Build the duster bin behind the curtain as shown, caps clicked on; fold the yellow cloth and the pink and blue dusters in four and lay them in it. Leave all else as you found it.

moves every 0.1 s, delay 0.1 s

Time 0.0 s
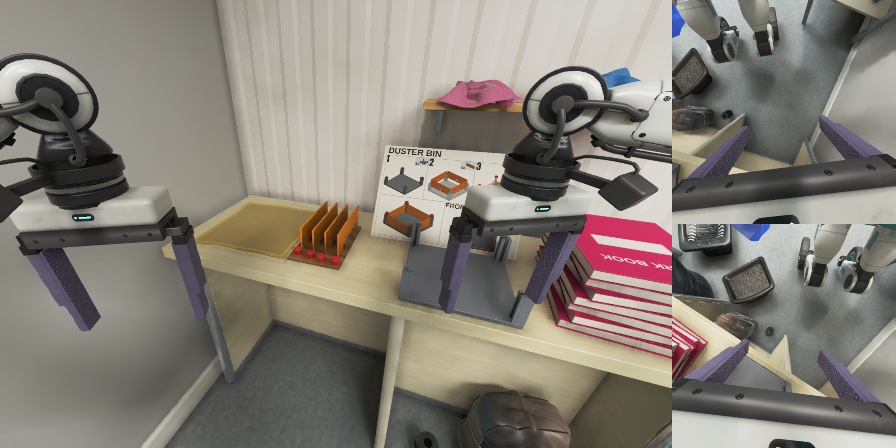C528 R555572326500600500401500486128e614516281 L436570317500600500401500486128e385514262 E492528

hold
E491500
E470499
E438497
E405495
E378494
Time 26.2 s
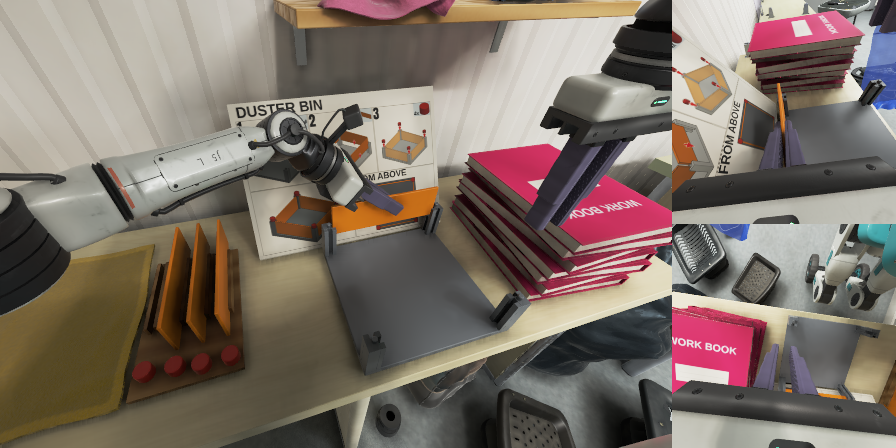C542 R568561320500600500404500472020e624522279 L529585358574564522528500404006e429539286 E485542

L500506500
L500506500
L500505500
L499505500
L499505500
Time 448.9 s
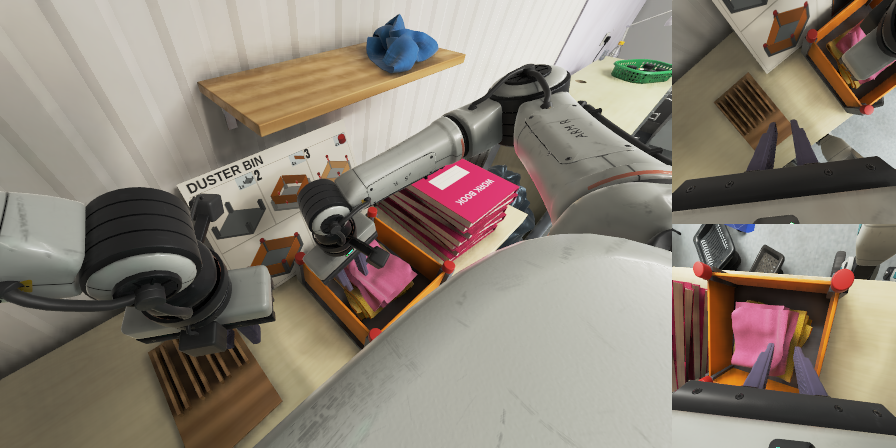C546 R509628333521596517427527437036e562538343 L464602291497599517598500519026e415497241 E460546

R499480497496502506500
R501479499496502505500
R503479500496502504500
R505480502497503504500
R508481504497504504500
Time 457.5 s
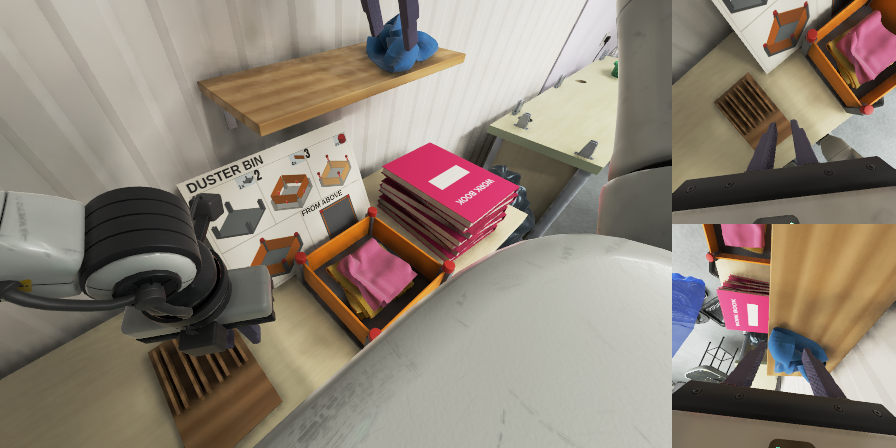C546 R524531396534585541434491574068e563495330 L464601291496599517598500519026e415497241 E460546

R508517507
R506514506
R505510505
R503507503
R502504501
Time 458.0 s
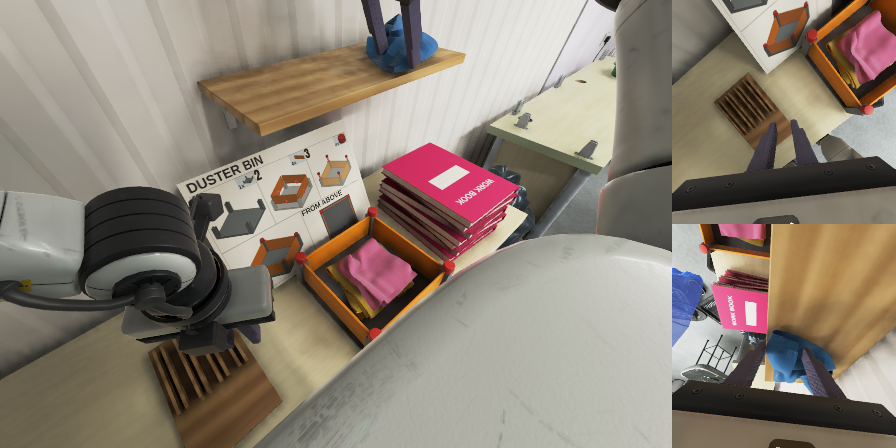C546 R528539399534585541433491574068e566499332 L464601291496599517598500519026e415497241 E460546

hold
hold
hold
R500500500500500500493
hold
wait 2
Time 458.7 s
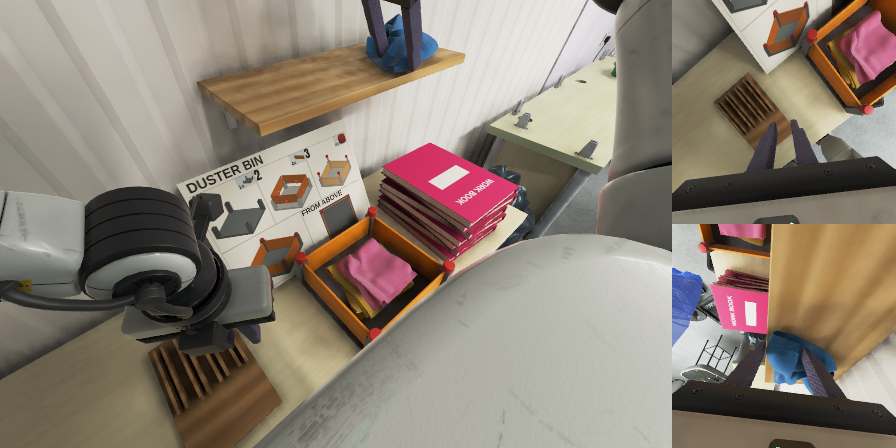C546 R528539399534585541433491574065e567499332 L464601291496599517598500519026e415497241 E460546

R500500500500500500493
hold
R500500500500500500493
hold
R500500500500500500493
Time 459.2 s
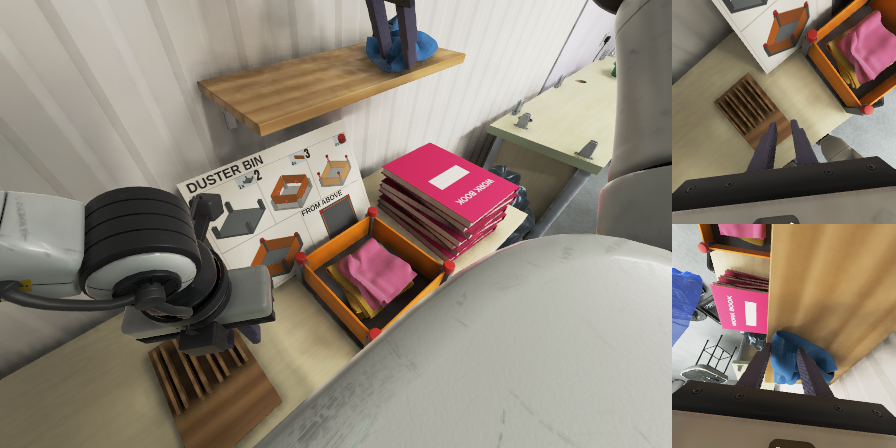C546 R528539399534585541433491574047e567499332 L464601291496599517598500519026e415497241 E460546

hold
R500500500500500500493
hold
R500500500500500500493
hold
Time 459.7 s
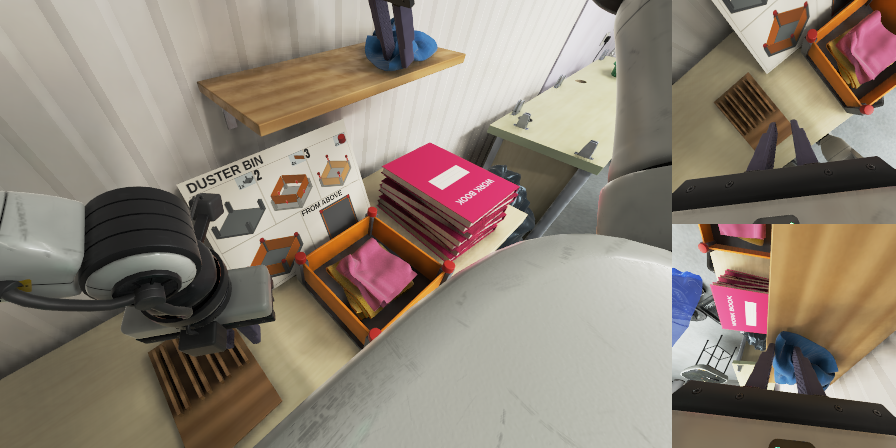C546 R528539399534585541433491574026e567499332 L464601291496599517598500519026e415497241 E460546

R500500500500500500493
hold
R500500500500500500493
hold
R500500500500500500495
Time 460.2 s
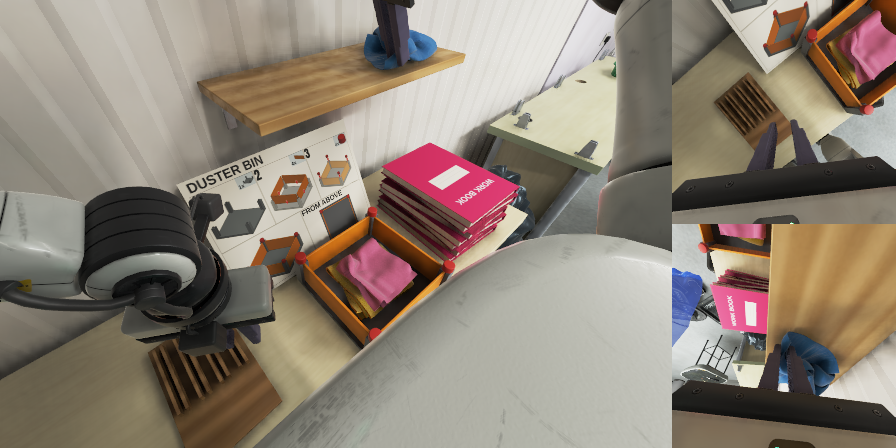C546 R528539399534585541433491574013e567499332 L464601291496599517598500519026e415497241 E460546

hold
R500500500500500500497
hold
hold
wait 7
R500495500500500501500
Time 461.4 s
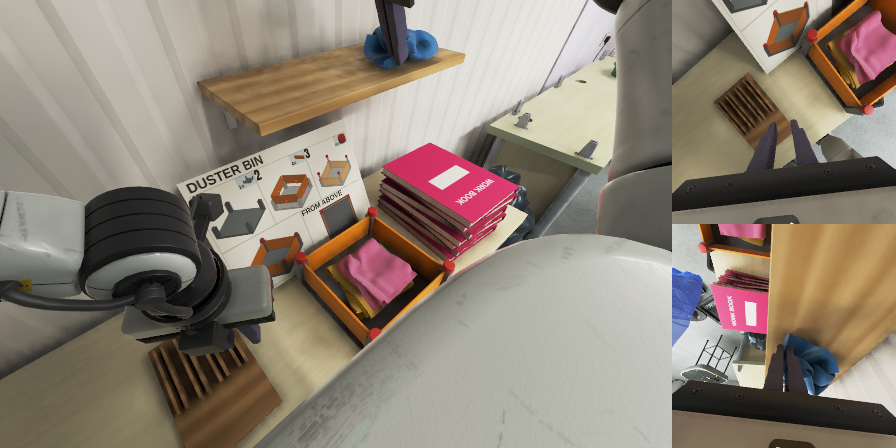C546 R528539399534585541433491574004e567499332 L464601291496599517598500519026e415497241 E460546

R500490499501499502500
R499483497502499504500
R499478497502499506500
R499472496502499507500
R499467495503498508500
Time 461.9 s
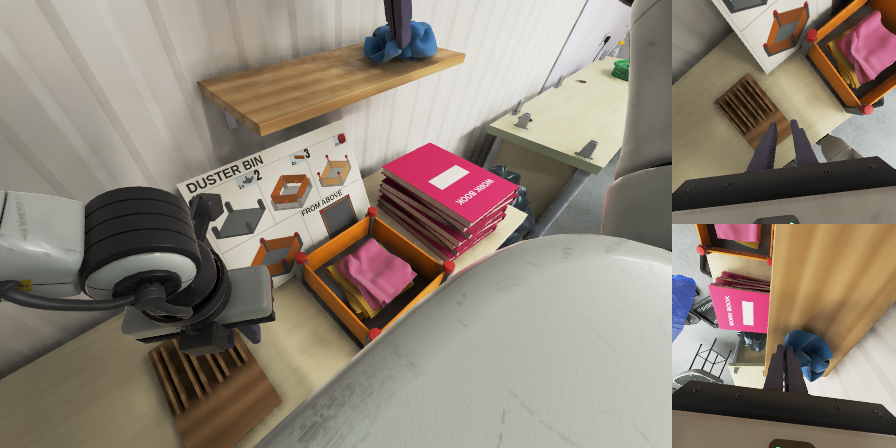C546 R528531398527586543433484573004e569498331 L464601291496599517598500519026e415497241 E460546

R499466494504499509500
R498466493504499509500
R497467491503501510500e506490490
R496468488503502512500
R496468485503503513500
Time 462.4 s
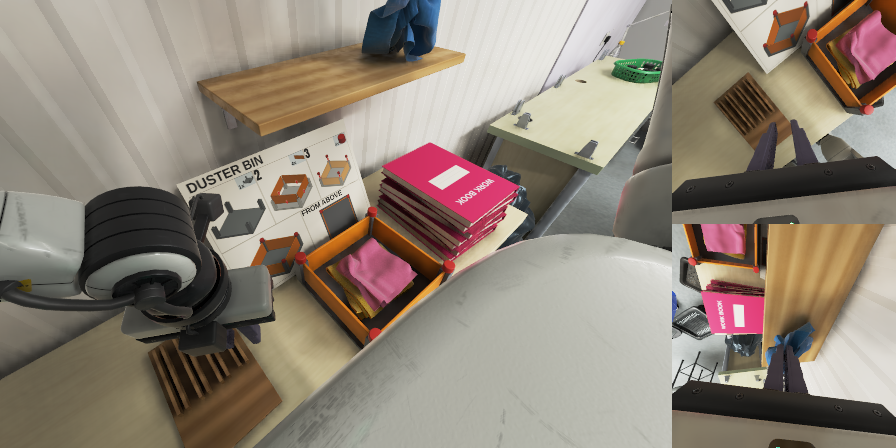C546 R527512394511586549437468571004e573494326 L464601291497599517598500519026e415497241 E460546

R496469484503504513500
R495469484503505514500
R494469483502505514500
R494470482502505514500
R493472480501505513500
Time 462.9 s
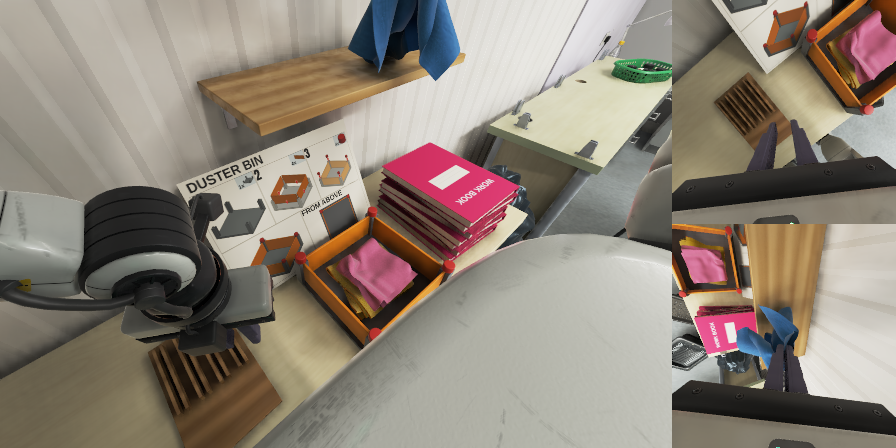C546 R524495385493585553454450573004e576490322 L464601291496599517598500519026e415497241 E460546

R492479475498506512500
R490486470495508512500
R488493467492509510500e500492492
R488498466490508509500
R488500465489508509500e500493493
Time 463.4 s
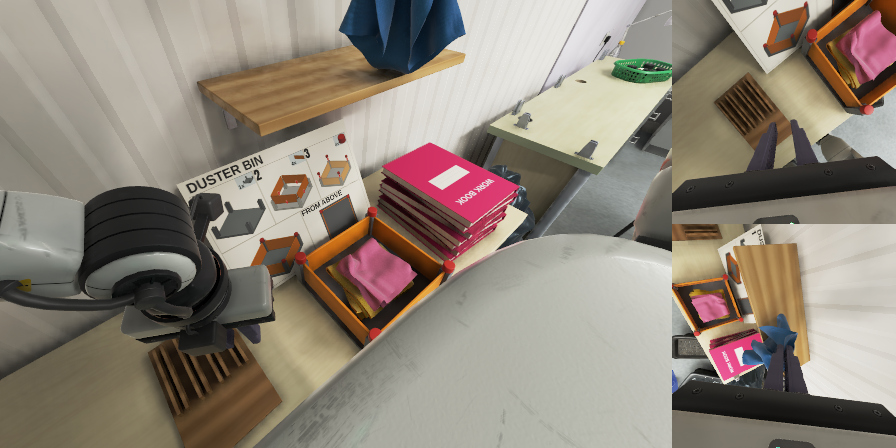C546 R519487370482586548476449582004e577486318 L464601291496599517598500519026e415497241 E460546

R487500464489508509500e502492491
R487500464489508509500e502493491
R487502464489508509500e503496493
R487505465488508509500e504500497
R486508466488507509500e506503500
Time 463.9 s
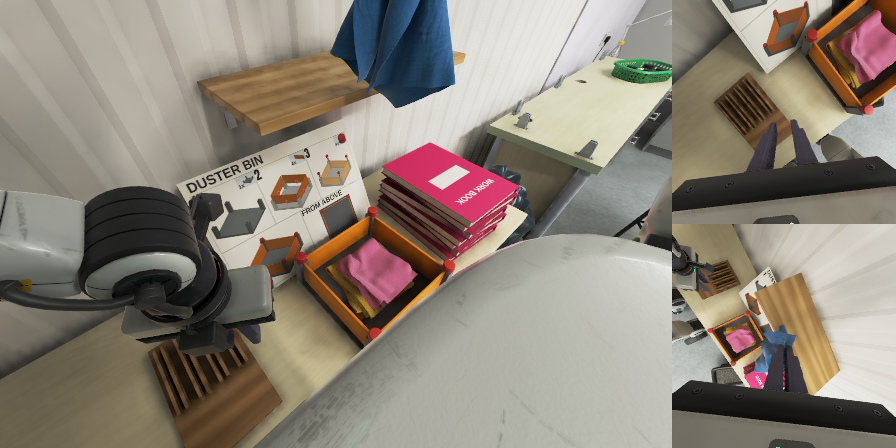C546 R512487350473590534496464593004e578483314 L464601291496599517598500519026e415497241 E460546

R485511468488505510500e509506502
R484513468488504510500e510510504
R484513468488504510500e508514509
R485513469488505510500e506517513
R487512473490504508500e505516512
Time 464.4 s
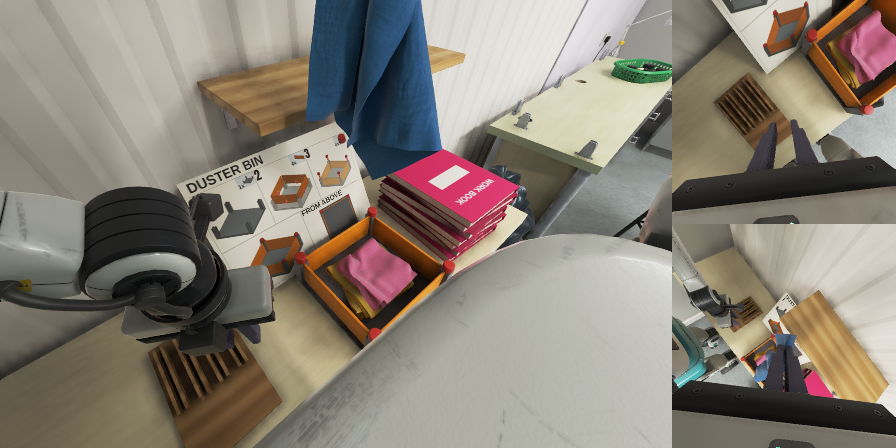C546 R504494332459590517510486598004e582487316 L464601291497599517598500519026e415497241 E460546

R489510478491503507500e504512508
R491507483493502505500e504509505
R494505488495501504500e502507504
R497502494
hold
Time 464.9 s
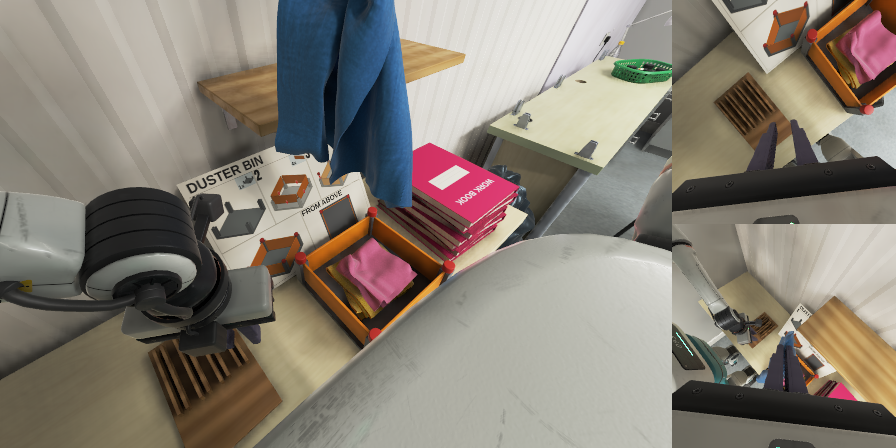C546 R499498322451587508516500599004e584493320 L464601291496599517598500519026e415497241 E460546

hold
hold
hold
hold
hold
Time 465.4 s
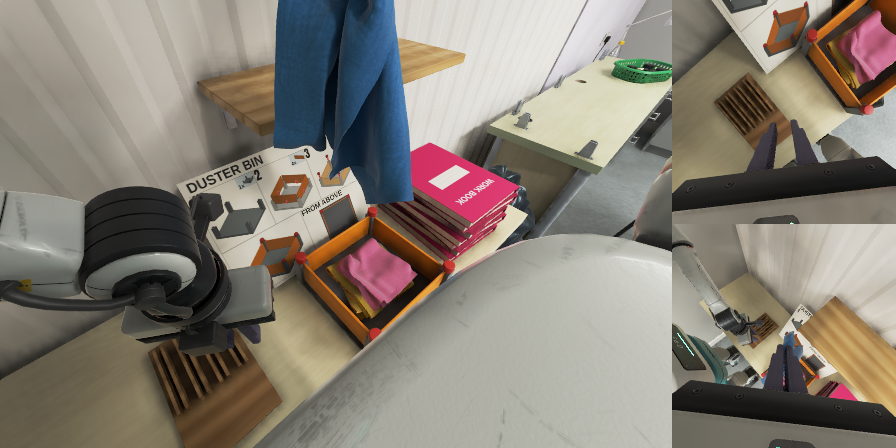C546 R499498322451587508516500599004e584494320 L464601291496599517598500519026e415497241 E460546

hold
hold
hold
hold
hold
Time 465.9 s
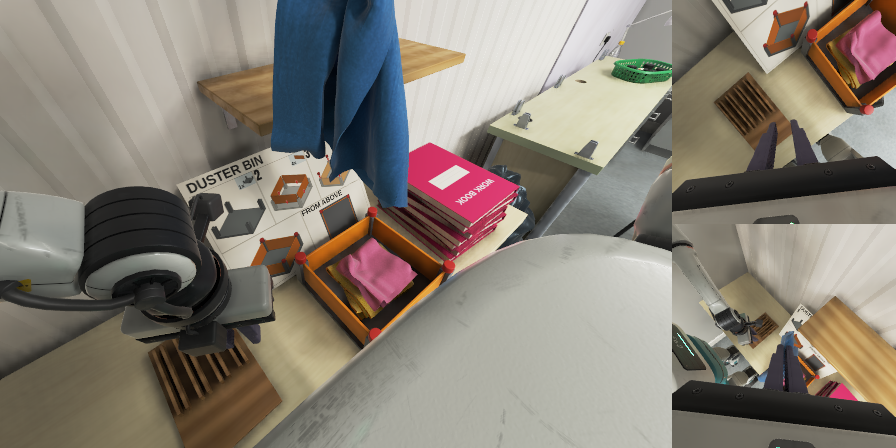C546 R499498322451587508516500599004e584494320 L464601291496599517598500519026e415497241 E460546

hold
hold
hold
hold
hold
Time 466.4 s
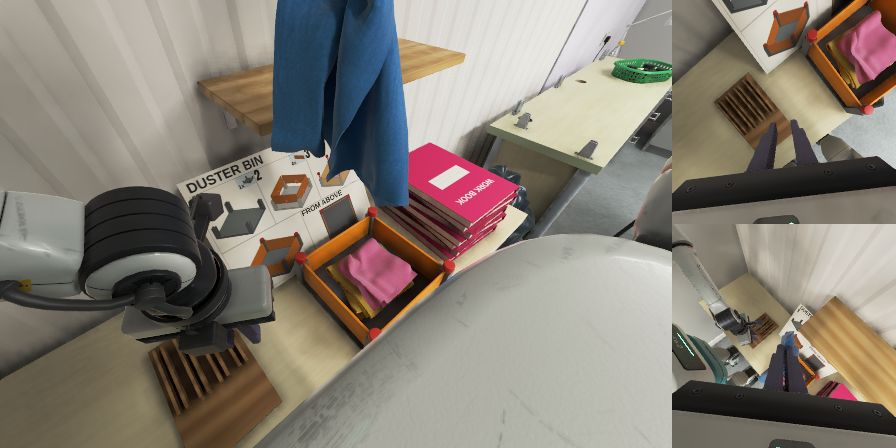C546 R499498322451587508516500599004e584493320 L464601291496599517598500519026e415497241 E460546

hold
hold
hold
hold
hold
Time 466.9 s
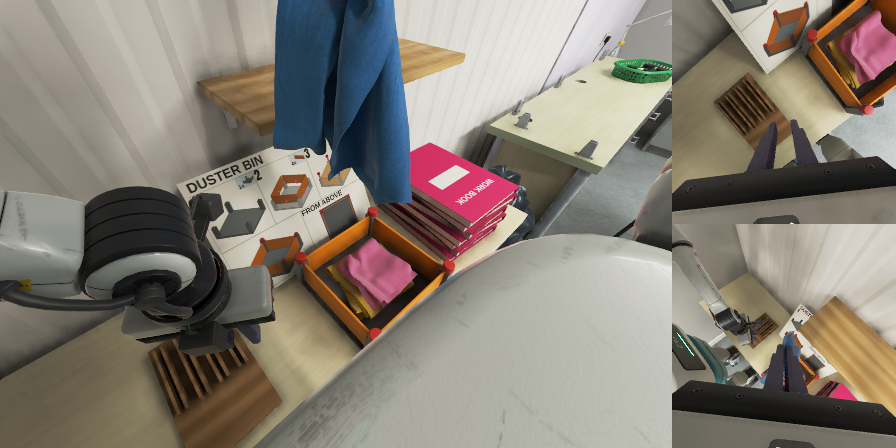C546 R499498322451587508516500599004e584493320 L464601291496599517598500519026e415497241 E460546

hold
hold
hold
hold
hold
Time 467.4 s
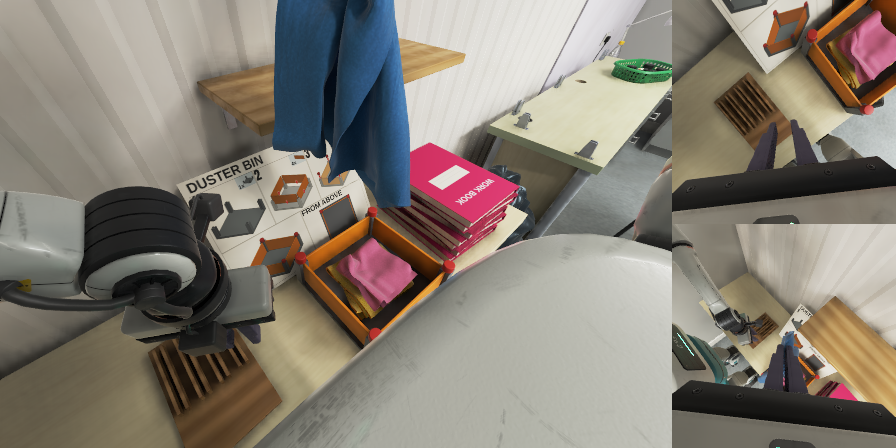C546 R499498322451587508516500599004e584494320 L464601291496599517598500519026e415497241 E460546

hold
hold
hold
hold
hold
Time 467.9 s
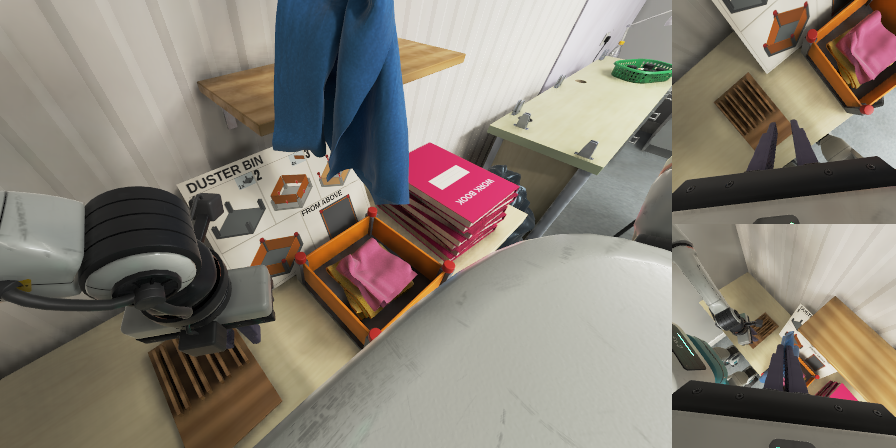C546 R499498322451587508516500599004e584494320 L464601291496599517598500519026e415497241 E460546

hold
hold
hold
hold
hold
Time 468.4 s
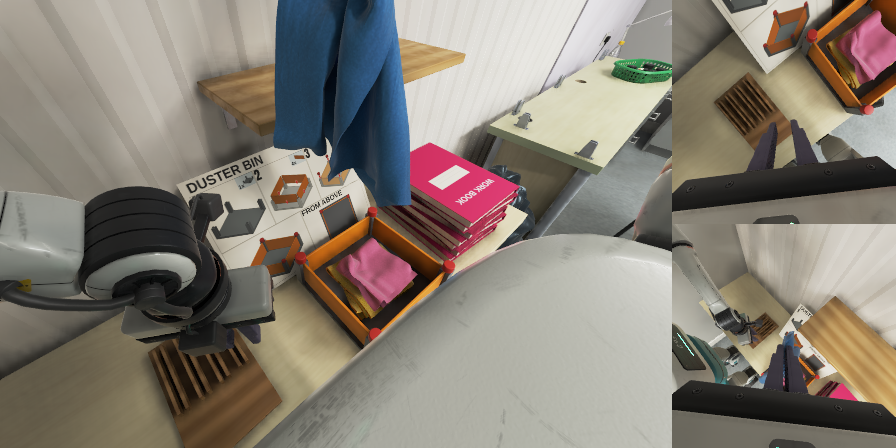C546 R499498322451587508516500599004e584494320 L464601291496599517598500519026e415497241 E460546

hold
hold
hold
hold
hold
hold
